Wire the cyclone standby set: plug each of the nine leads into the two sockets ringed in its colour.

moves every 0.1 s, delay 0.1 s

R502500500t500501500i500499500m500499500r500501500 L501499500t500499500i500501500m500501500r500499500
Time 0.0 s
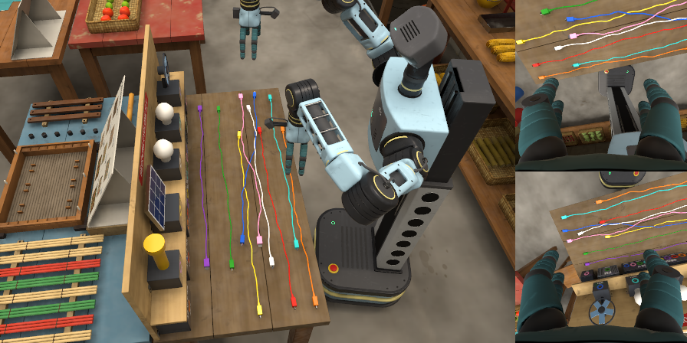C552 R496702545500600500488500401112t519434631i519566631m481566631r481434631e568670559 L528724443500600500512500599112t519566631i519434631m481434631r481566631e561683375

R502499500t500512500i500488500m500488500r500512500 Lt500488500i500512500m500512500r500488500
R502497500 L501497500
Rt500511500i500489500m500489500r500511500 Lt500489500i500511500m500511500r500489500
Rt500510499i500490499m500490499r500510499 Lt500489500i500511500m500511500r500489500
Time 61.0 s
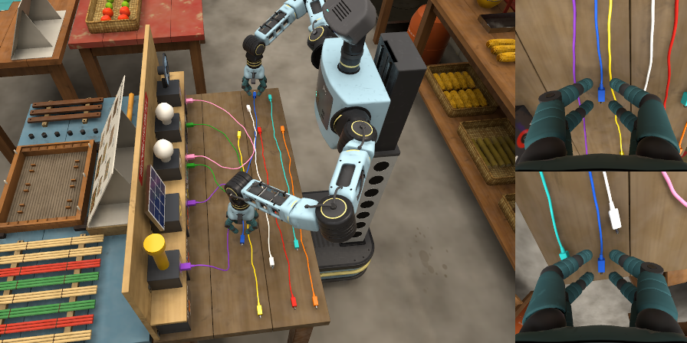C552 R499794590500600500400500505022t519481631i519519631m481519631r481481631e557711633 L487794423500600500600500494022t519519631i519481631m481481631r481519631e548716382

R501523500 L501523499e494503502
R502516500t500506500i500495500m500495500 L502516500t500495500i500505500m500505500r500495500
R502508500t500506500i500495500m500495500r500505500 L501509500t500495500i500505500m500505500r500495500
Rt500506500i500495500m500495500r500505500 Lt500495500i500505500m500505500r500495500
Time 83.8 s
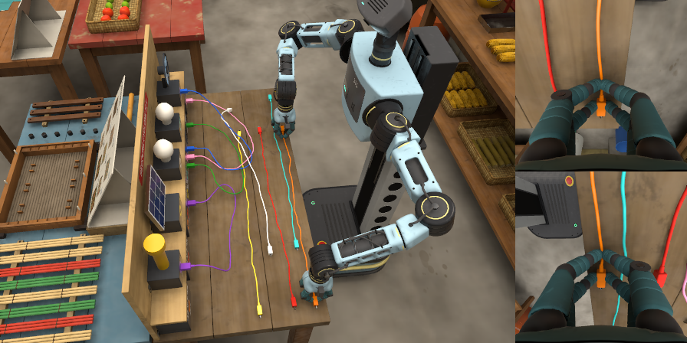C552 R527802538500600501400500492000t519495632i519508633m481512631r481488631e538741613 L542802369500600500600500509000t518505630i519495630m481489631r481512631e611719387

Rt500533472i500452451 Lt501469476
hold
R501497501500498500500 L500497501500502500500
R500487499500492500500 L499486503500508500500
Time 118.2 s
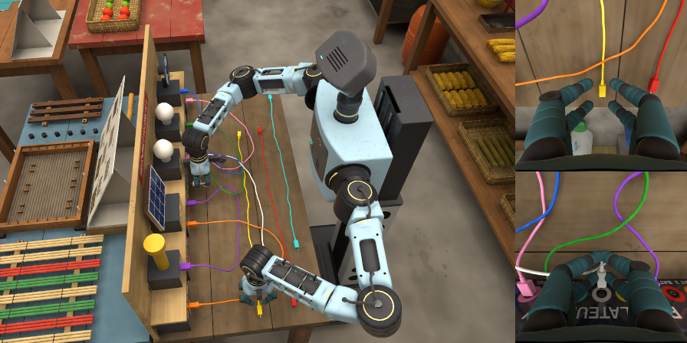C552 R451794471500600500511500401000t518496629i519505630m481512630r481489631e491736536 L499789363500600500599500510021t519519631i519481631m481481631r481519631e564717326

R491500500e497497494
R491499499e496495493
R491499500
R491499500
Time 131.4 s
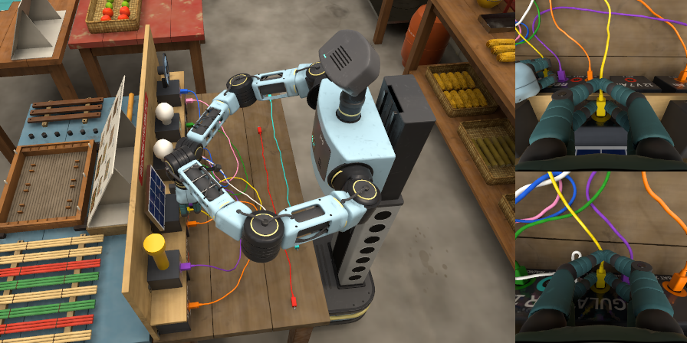C552 R448794460501600500517500401000t518499630i519508631m481511630r481488630e487736524 L451760420500600500510500401000t519502631i519494632m481489630r481511630e501705364

R497501500t500532474i500454455m500455460r500545461 L497502500t499467473i500546454m500545460r500455461
R500501501t500522483i500463470m500463473r500537474 L500502500t500476483i500537469m500537473r500463474
R501501501t500501496i500487491m500486493r500515493 L501502500t500498495i500512490m500515492r500486492
Rt500484500i500508499m500505500r500496500 Lt500514500i500491499m500495500r500505500
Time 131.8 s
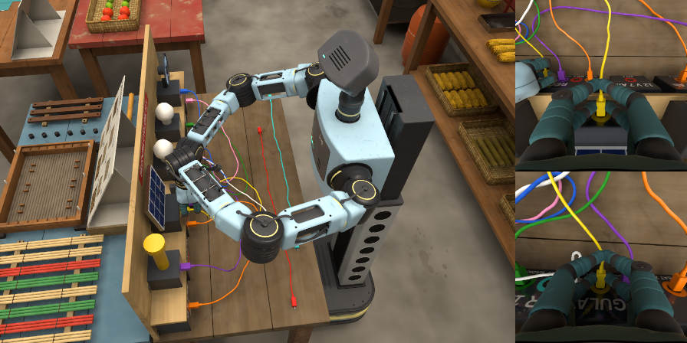C552 R448794460500600500516500401000t518498630i519507631m481511630r481488630e488736525 L451760420500600500510500401000t519503631i519493632m481488630r481511630e501705364

Rt500483501i500513500m500508501r500493501 L500501500t500517501i500488500m500492501r500508501
R501499501500501500500t500485502i500515502m500508501r500492501 L501499500500499500500t500517502m500492501r500508502
R508490503500506500500t500493501i500514502m500506501 L509492499500494500500t500507501m500494501
R515479507500511500500t500499500i500504500m500502500r500498500 L519484498500488500500t500501500m500498500r500502500
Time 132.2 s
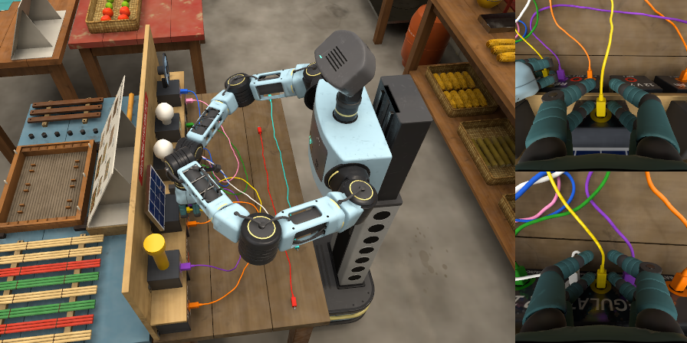C552 R448794460500600500516500401021t518481631i519518631m481518631r481482631e488736526 L450761420500600500511500401020t519520631i519484631m481482631r481519631e501705363

R520470514500517500500i500499500 L527481494500483500500i500498500
R521466521500520500500m500499500 L531484489500480500500m500501500r500499500
R518467529500522500500 L531490484500479500500r500499500e518492477
R516470535500522500500 L531495480500479499500
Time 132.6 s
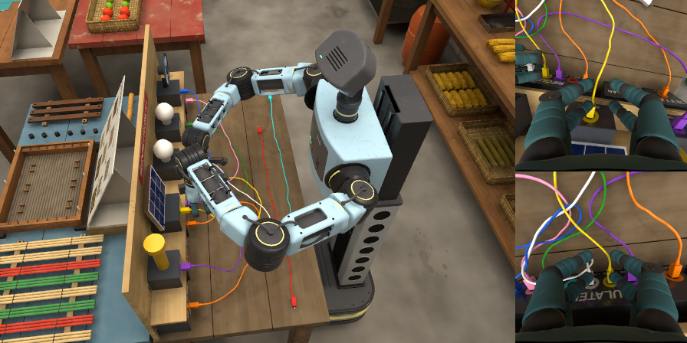C552 R454785465499600500496500400022t518481631i519519631m481519631r481481631e489734532 L459755418499600500530500405022t519519631i519481631m481481631r481519631e505702358

R516475539500522499500e513490537 L531500478500479499500
R516480542500522499500e516490538 L530503476500479499500
R517484544500522499500 L529507475500479499500
R517487545500522499500 L528509474500479499500
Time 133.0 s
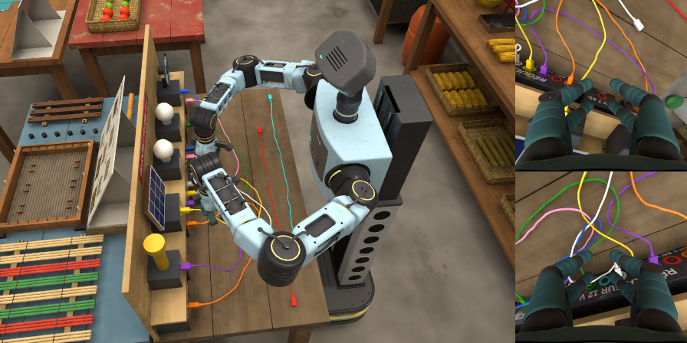C552 R460776478499600499471499404022t518481631i519519631m481519631r481481631e493731545 L469755410499600500553501415022t519519631i519481631m481481631r481519631e513701349

R517490544501522499500 L527511475500479499500
R517493542501521499500 L525512476500480500500
R515496536501518499500 L521512478500482500500
R513498529500514499500 L517511482500485499500
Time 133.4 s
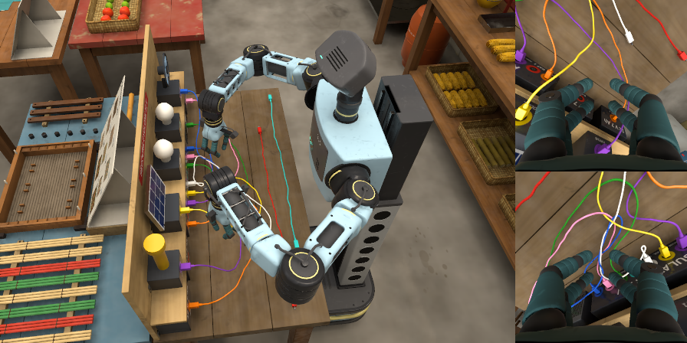C552 R465773493499600499448499415022t518481631i519519631m481519631r481481631e502729557 L478759401499600501572501430022t519519631i519481631m481481631r481519631e522703340

R508499518500509499500 L511507489500490499500
R504499509 L506503495
hold
hold
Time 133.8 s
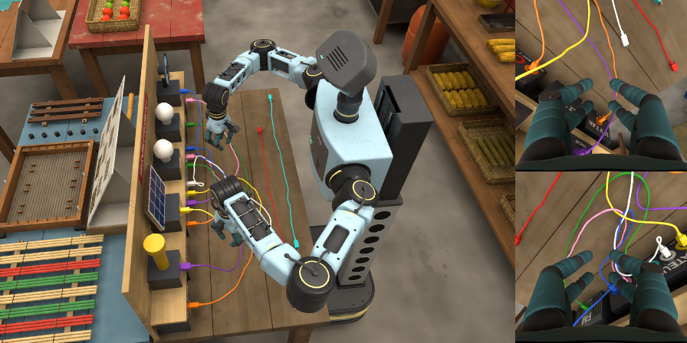C552 R468773499500600499439499421022t518481631i519519631m481519631r481481631e508728563 L481762397500600501579500439022t519519631i519481631m481481631r481519631e527706336

hold
B499499500
B495494500
B487485501
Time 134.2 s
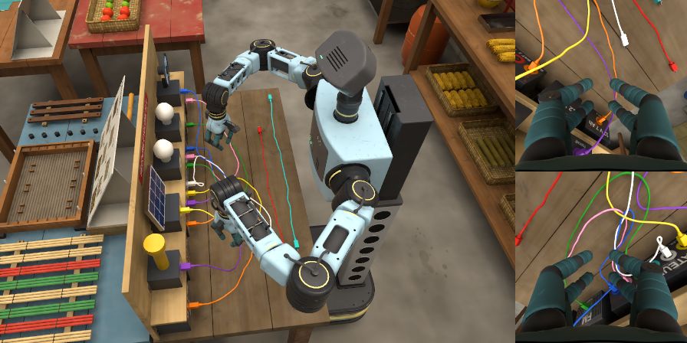C552 R468773499500600500439500421022t518481631i519519631m481519631r481481631e508728564 L481762397500600501579500439022t519519631i519481631m481481631r481519631e527705336

R502500502500500501500 L502499502 B478473501
B470463501
B464456500
B460452500
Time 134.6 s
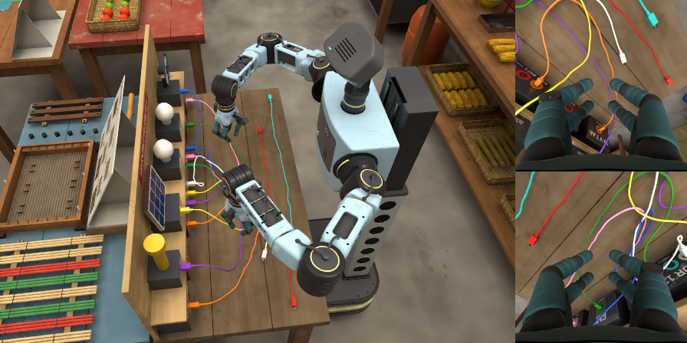C552 R477773511500600500439500421022t518481631i519519631m481519631r481481631e515727574 L490762410500600501579500439022t519519631i519481631m481481631r481519631e534705346

B459450500
B461451501
B465456501
B470463500
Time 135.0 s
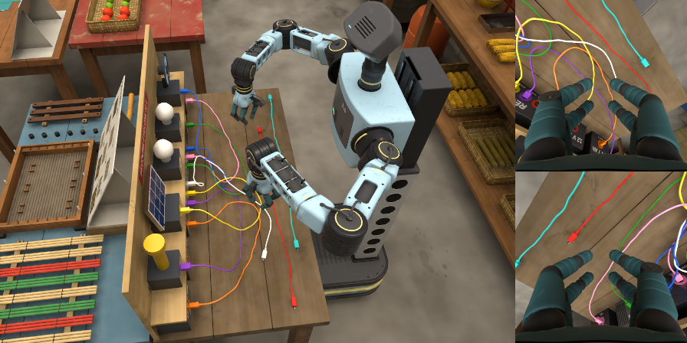C552 R491773533499600500439499420022t518481631i519519631m481519631r481481631e529728595 L505761431500600501579500439022t519519631i519481631m481481631r481519631e549706368

B477473500
B486484500
hold
hold
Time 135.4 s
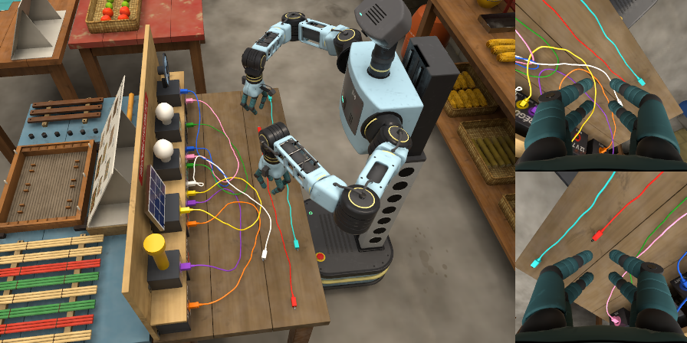C552 R499773544499600499439499420022t518481631i519519631m481519631r481481631e538728608 L512761443500600500579500439022t519519631i519481631m481481631r481519631e558706380

hold
hold
hold
hold
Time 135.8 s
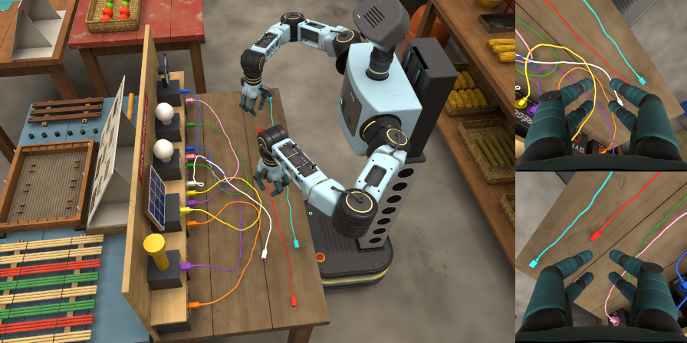C552 R498773542500600500439500420022t518481631i519519631m481519631r481481631e538728608 L511762441500600501579500439022t519519631i519481631m481481631r481519631e558706380

hold
hold
R505501511500506500500 L505506492500494500500
R511502523500512500500 L511512485500488500500
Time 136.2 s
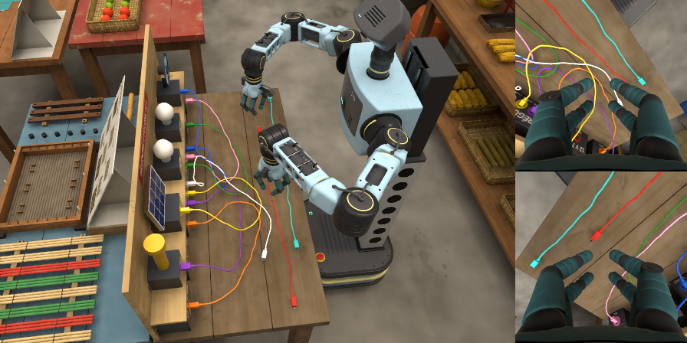C552 R498773543500600500439500421022t518481631i519519631m481519631r481481631e538728608 L512762442500600501579500439022t519519631i519481631m481481631r481519631e558706380

R517503535500517500500 L516517477500483500500
R520503541500520500500 L518519474500481500500
R520503544500522500500 L517521473499480500500
R519504545500522500500 L517521473499480500500
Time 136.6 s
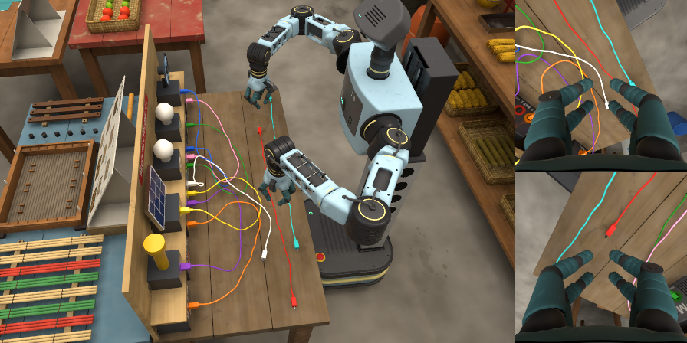C552 R504774554499600499425499434022t518481631i519519631m481519631r481481631e547725615 L516768434500600501590500456022t519519631i519481631m481481631r481519631e565709376

R518506544500522499500 L518522475500480500500
R519508544500522499500 L520522476500480500500
R519511543501523499500 L522522478500479500500
R518514543501523500500 L523523480499479499500
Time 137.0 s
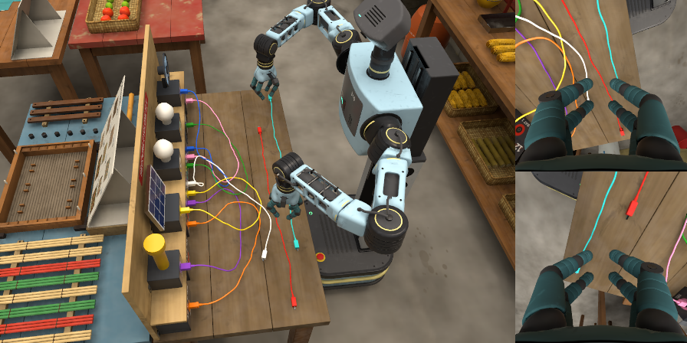C552 R510776570499600499410499456022t518481631i519519631m481519631r481481631e563719623 L522775425500600501598501479022t519519631i519481631m481481631r481519631e576713372

R516519539501522500500 L523524482499480499500
R514523535500520500500 L521525484499481500500
R511525526500518500500 L516524489500483500500
R508523517500514500500 L511521493500486500500
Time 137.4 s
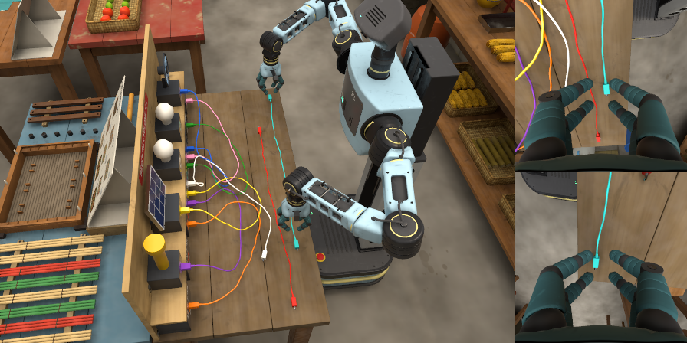C552 R515783583500600500402500481022t518481631i519519631m481519631r481481631e576712625 L529784419500600500600500502022t519519631i519481631m481481631r481519631e586716371

R504516508500509500500 L506515497500491500500
L503507498
hold
hold
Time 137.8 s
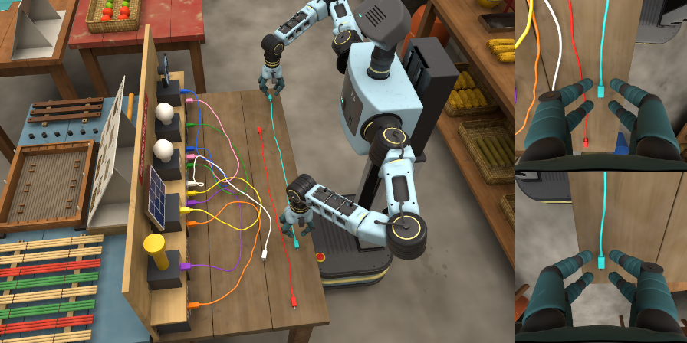C552 R517789586500600500400500491022t518481631i519519631m481519631r481481631e579711625 L531789418500600500599500513022t519519631i519481631m481481631r481519631e589717370

hold
L501500500
hold
R501507499 L501507500
R501519499501500499500 L500520500500501500500
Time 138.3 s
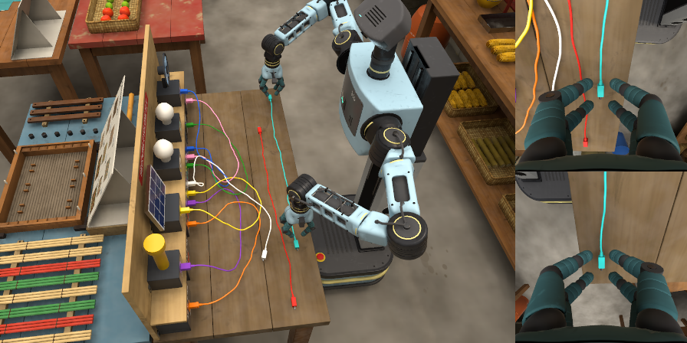C552 R517788586500600500400500491022t518481631i519519631m481519631r481481631e579711625 L531789417500600500599500513022t519519631i519481631m481481631r481519631e589717370

R501529499 L500530500
R500532500 L500532500
R500527500t500504500i500495500m500495500r500505500 L501526500t500495500i500505500m500505500r500495500
R501520500 L502519500
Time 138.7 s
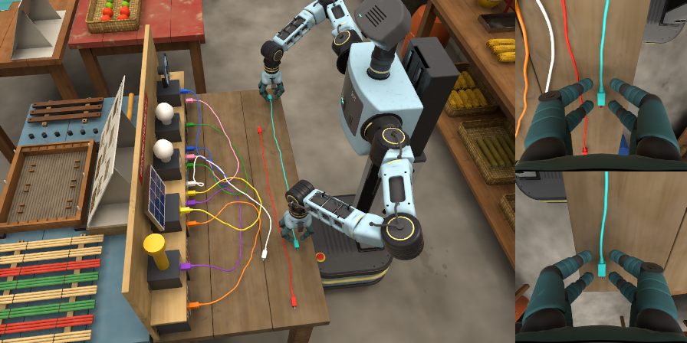C552 R517797586501600500400501491022t518481631i519519631m481519631r481481631e575713625 L531797417500600500599500512022t519519631i519481631m481481631r481519631e586718371

R502512500t500504500i500495500m500495500 L502512500m500505500r500495500
Rt500504500i500495500m500495500r500505500 Lt500495500i500505500m500505500r500495500
R501501500t500504500i500495500m500495500r500504500 Lt500495500i500505500m500505500r500495500
Rt500504500i500495500m500499500r500505500 Lt500495500m500500499r500499500
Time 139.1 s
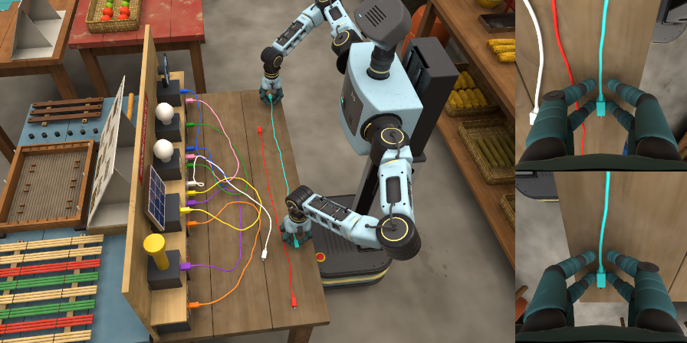C552 R517802586501600501400501491012t518486631i519514631m481514631r481485631e574715625 L531802417500600500599500512012t519514631i519486631m481486631r481514631e585719371

Rt500504500i500495500r500499500 Lt500495500i500505500m500500499
Rt500504500i500495500m500500499 Lt500495500i500505500r500500499
Rt500504500i500495500 Lt500495500i500505500
Rt500504500i500495500 Lt500495500i500505500
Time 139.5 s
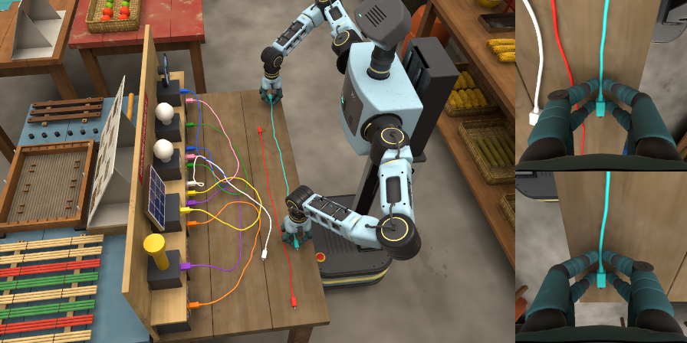C552 R517802586501600501400501491001t518491631i519508631m481514632r481485632e574715625 L531802417500600500599500512001t519508631i519491631m481485631r481513631e585719371

Rt500505500i500494500 Lt500494500i500506500m500500501
Rt500506500 Lt500493499i500507499
Rt500507499i500493499 Lt500491496i500512495m500509497r500490497
Rt500509496i500486493m500489496r500512496 Lt500477486i500533478m500531483r500469483
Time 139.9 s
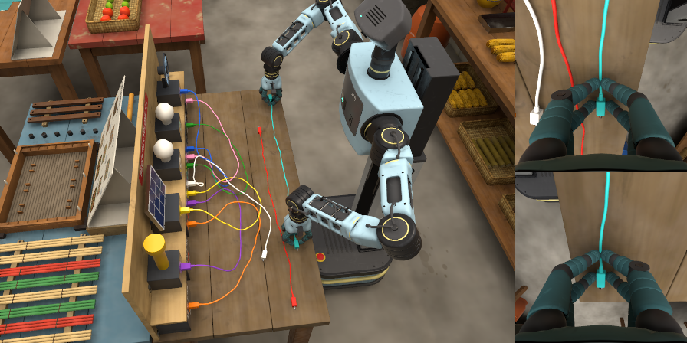C552 R517802586500600500400500491000t518492632i519507633m481514631r481485631e574715625 L531802417500600500599500512000t519507633i519491633m481485632r481514631e585719371

Rt501523485i500466476m500468482r500532482 L500502500t500466474i500547458m500545465r500456466
Rt501534474i500453455m500455464r500545464 Lt500463469i500549450m500547458r500454458
Rt500536471i500451449m500453458r500547458 Lt500463470i500548451
Lt500466472i500547452
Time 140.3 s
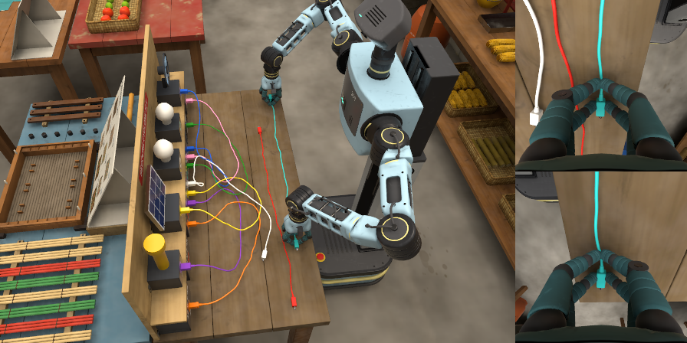C552 R517802586500600500400500491000t519494631i519506632m481512631r481488630e574715625 L531802418500600500599500512000t519504631i519494632m481488631r481511630e585719371

hold
Rt500533474i500453450
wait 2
R500493498500497500500 L500494501500503500500
R498481495500492500500 L498483502500509500500
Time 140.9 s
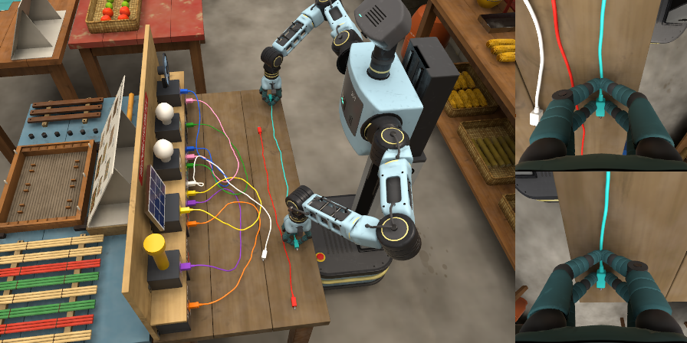C552 R517802586501600500400501491000t519496630i519504632m481511631r481489630e574715625 L531802418500600500599500512000t519503631i519494632m481488631r481511630e585719371

R495469488500486500500 L494472506500515500500
R492462481500481500500 L490466510499518500500t499467473
R489462473500478500500 L486466516499520500500e480491502
R485464467500477500500 L482468520500521500500e472490503
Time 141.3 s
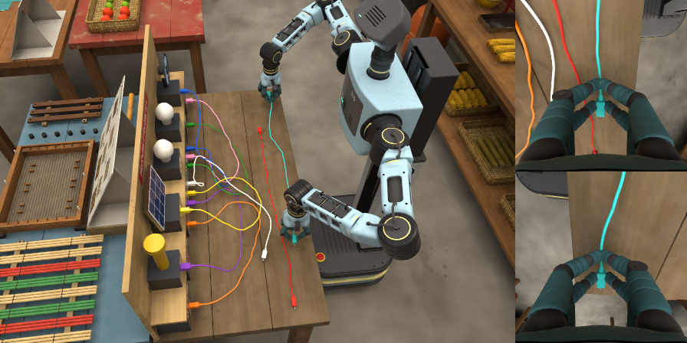C552 R515794582501600501402501478000t519496630i519504632m481511631r481489630e573715625 L529795419500600500600500498000t519502630i519494632m481488631r481511630e585718371

R484467463500477500500 L478471523500521500500e467489506
R484470460500478500500 L477474524500521500500e465490509
R484472459500478500500 L475477525500521500500e463489511
R484474457499478500500e457516482 L475481527500521500500
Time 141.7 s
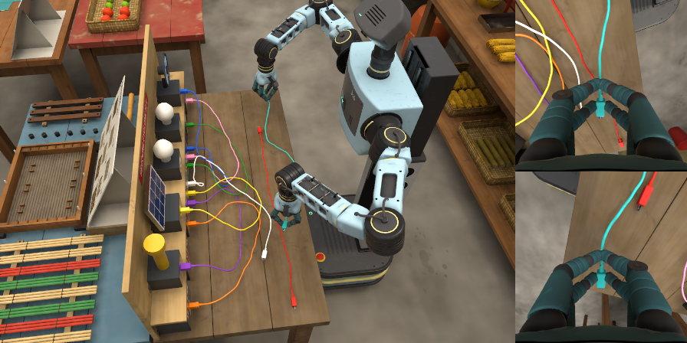C552 R509782571500600501412501453000t519496630i519504632m481511631r481489630e564719623 L522784427500600500596500474000t519502630i519494632m481488631r481511630e574715373

R485478457499478500500 L473486528500520500500
R486481457499479500500 L473490529501520500500
R489486461500481500500 L476495527501518500500
R491490467500485500500 L480499523501515501500
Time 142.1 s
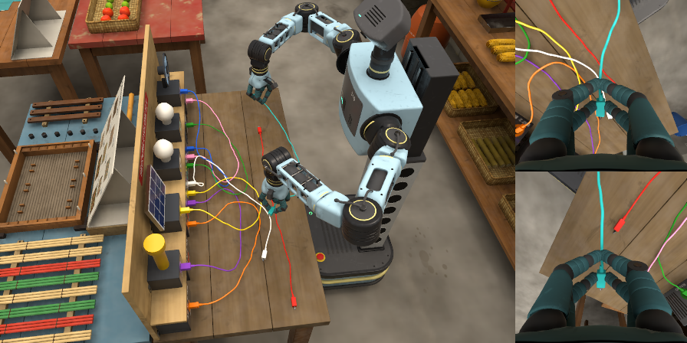C552 R504774556501600500427501431000t519496630i519504632m481511631r481489630e550724616 L513779436501600499587499451000t519502630i519494632m481488631r481511630e561711378

R494494477500490500500 L487501516500511501500
hold
hold
hold
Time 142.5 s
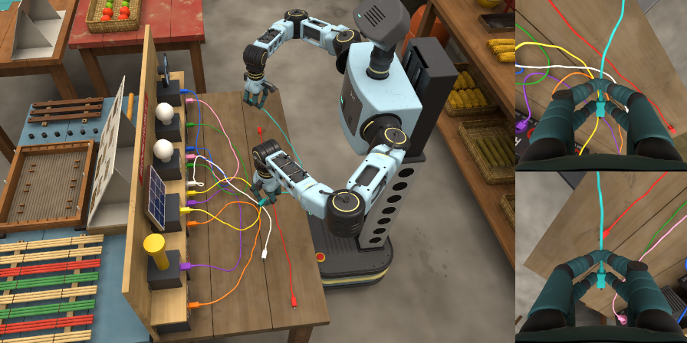C552 R500771547501600501438501422000t519496630i519504632m481511631r481489630e541727610 L507779443500600500579499438000t519502630i519494632m481488631r481511630e553711383

hold
hold
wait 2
B501500500
B502499500
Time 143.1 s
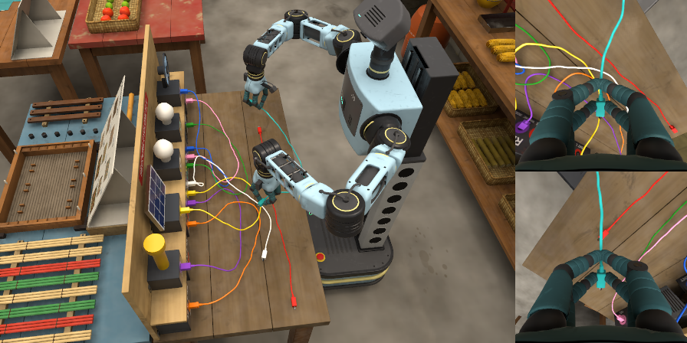C552 R500771547501600500438501422000t519496630i519504632m481511631r481489630e541727610 L507779443500600500579500438000t519502630i519494632m481488631r481511630e553711383

B503498500
R501500500500499500500 B504497500
B506497500
B507497500
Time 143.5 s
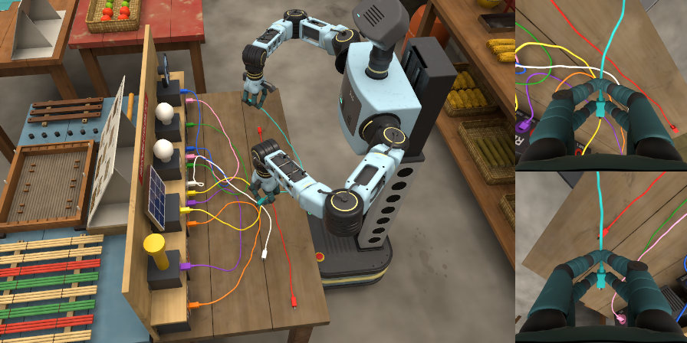C552 R499771547501600500438501422000t519496630i519504632m481511631r481489630e540727611 L506779443500600500579500438000t519502630i519494632m481488631r481511630e552711383

B507496500
B507496500
B508495500
B509495500
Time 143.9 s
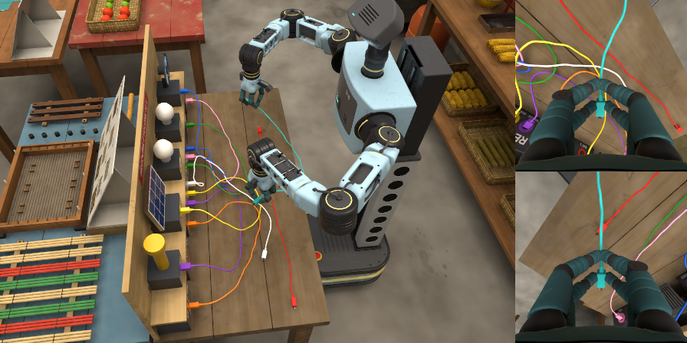C552 R496771548501600501439501421000t519496630i519504632m481511631r481489630e537727612 L503779444500600500579500438000t519502630i519494632m481488631r481511630e549711385

B509495500
B509495500
B510495500
R501499500 B510494500
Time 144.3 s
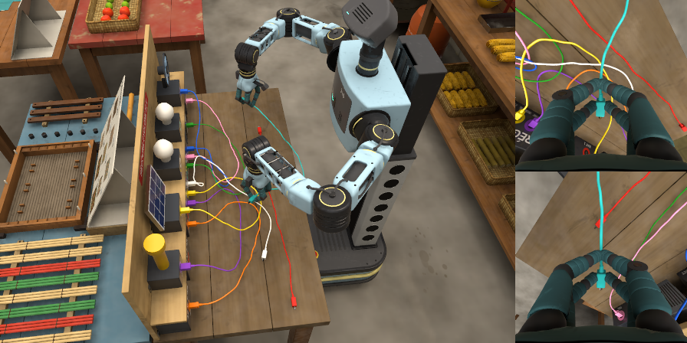C552 R493772550501600500439501421000t519496630i519504632m481511631r481489630e533727614 L499779446500600500579500438000t519502630i519494632m481488631r481511630e545711386

B510495500
B510495500
B510495500
B509494500
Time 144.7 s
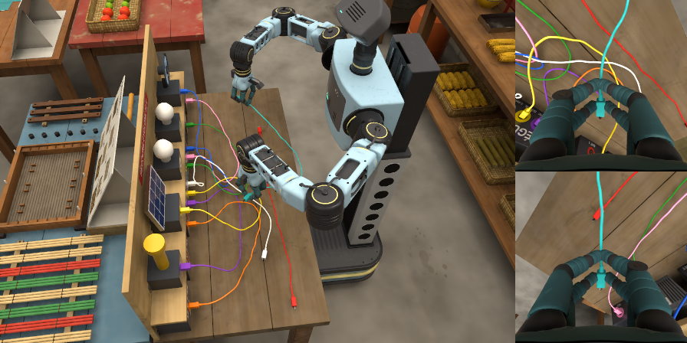C552 R488771552501600500439501421000t519496630i519504632m481511631r481489630e529727616 L495779448500600500579500438000t519502630i519494632m481488631r481511630e541711388

B508495500
B508496500
B507496500
B507496500
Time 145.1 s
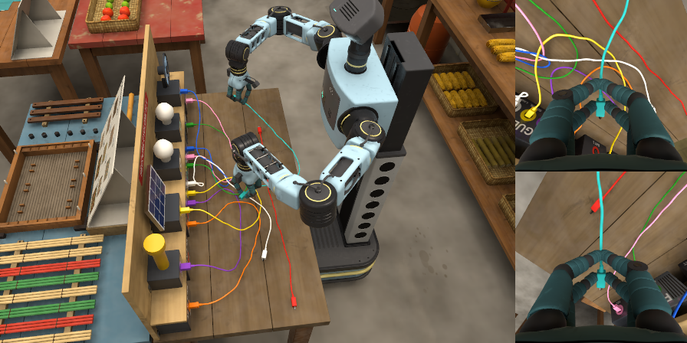C552 R485771554501600500439501421000t519496630i519504632m481511631r481489630e525727617 L491779450500600500579500438000t519502630i519494632m481488631r481511630e537711390

B506497500
B505498500
B503498500
B502498500
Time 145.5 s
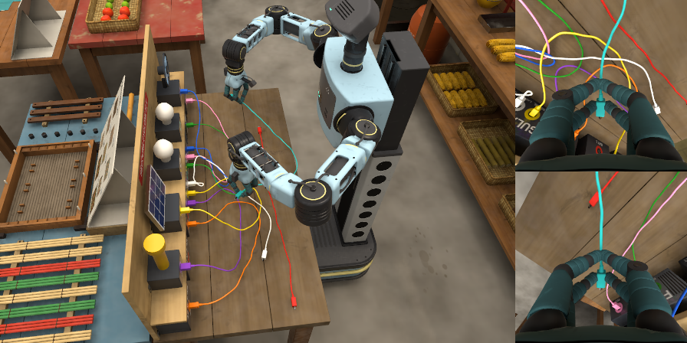C552 R482772555501600500439501421000t519496630i519504632m481511631r481489630e522727618 L489779451500600500579500438000t519502630i519494632m481488631r481511630e535711391

hold
B501500500
B502499500
B503499500
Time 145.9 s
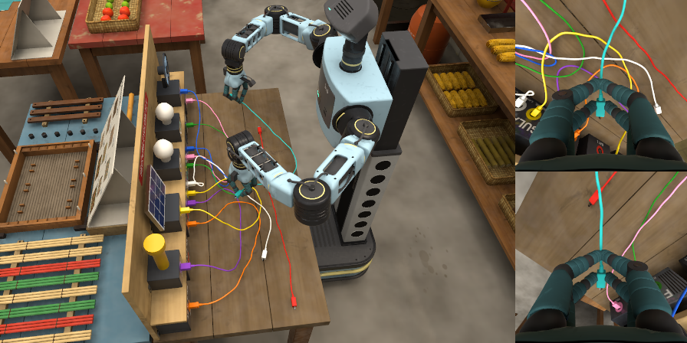C552 R481771555501600500439501421000t519496630i519504632m481511631r481489630e522727619 L488779451500600500579500438000t519502630i519494632m481488631r481511630e534711391

hold
hold
hold
hold
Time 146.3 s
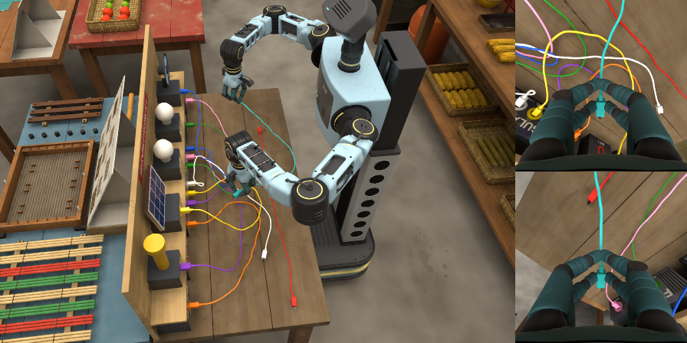C552 R480772555501600500439501421000t519496630i519504632m481511631r481489630e521727619 L487779452500600500579500438000t519502630i519494632m481488631r481511630e533711392

hold
hold
R496496489500495500500 L494503508500505500500
R491493478500489500500 L487507517500511500500
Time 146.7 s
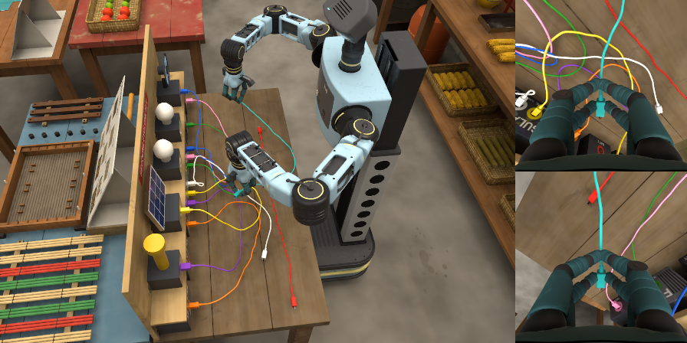C552 R481771555501600500439501421000t519496630i519504632m481511631r481489630e521727619 L487779451500600500579500438000t519502630i519494632m481488631r481511630e533711392

R485489465500483500500 L480511525500517500500
R481488459500480500500 L476513529500519500500
R480486455499479501500 L475514531500520501500
R481486454499478501500 L476514531501521501500
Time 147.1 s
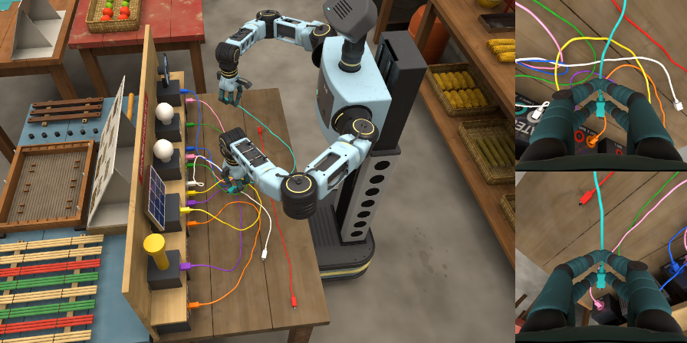C552 R476769546501600501452501412000t519496630i519504632m481511631r481489630e512728611 L482782458501600499568499426000t519502630i519494632m481488631r481511630e525712398

R481486454499478501500e472492458 L476514531501521501500
R481486454500478501500e474483458 L476514531501521501500
R479487454500478501500e477480457 L474515531500521501500
R478488455499478501500 L473515530500521501500
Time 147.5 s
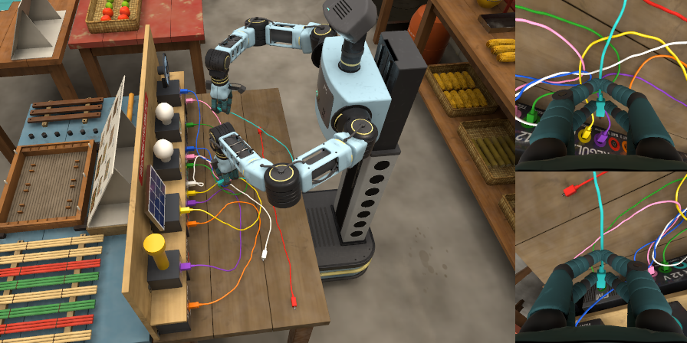C552 R468764530501600501476501403000t519496630i519504632m481511631r481489630e502725596 L473787469501600500548500412000t519502630i519494632m481488631r481511630e516715409

R475490459499478501500 L472514527500520501500
R473493464499480501500 L472513523501519501500
R473496473499483501500 L474510517501517501500
R476499483499487501500 L477508511501514501500e491506524
